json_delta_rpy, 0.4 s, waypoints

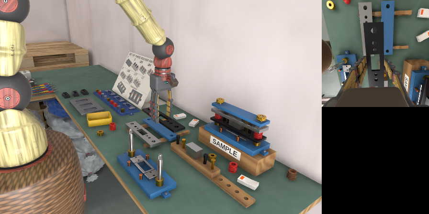R 531 185 148, 1 1 -100, 96 29 1, 55. Base. Camera 248 -696 570, 28 88 -38, 96 -29 2

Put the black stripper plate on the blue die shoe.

{"arm": {"position": {"x": -88.4, "y": -124.1, "z": 36.6}, "rotation": {"roll": -0.4, "pitch": 0.3, "yaw": -0.1}, "grip": 0.33}}
